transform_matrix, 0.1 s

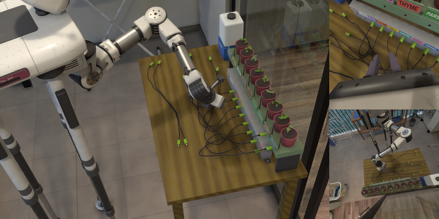R 695 -242 121, 52 23 -82, 40 -92 0, 28. Base. Camera 37 -1233 1335, 27 64 -72, 88 -47 -10
matrix: 0.752 0.403 0.522 0.695 0.333 -0.915 0.227 -0.242 0.569 0.003 -0.822 0.121; gripper: 0.028
base: 0.000 0.000 0.000

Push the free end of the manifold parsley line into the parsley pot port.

matrix: 0.697 0.535 0.478 0.699 0.437 -0.845 0.308 -0.184 0.569 -0.006 -0.823 0.117
